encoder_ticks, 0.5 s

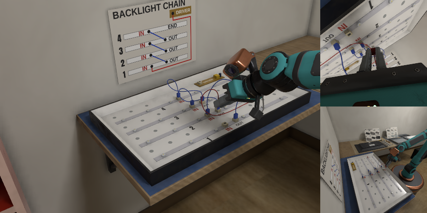R joints 29 -19 130 37 26 -19, 558 -212 121, 76 -13 -64, 45 82 36, 12. Camera 276 534 554, 49 -72 -48, -84 -53 -7
2381,1829,3526,2467,2339,1834,12

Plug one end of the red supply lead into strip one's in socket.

2368,1827,3588,2260,2194,1826,0
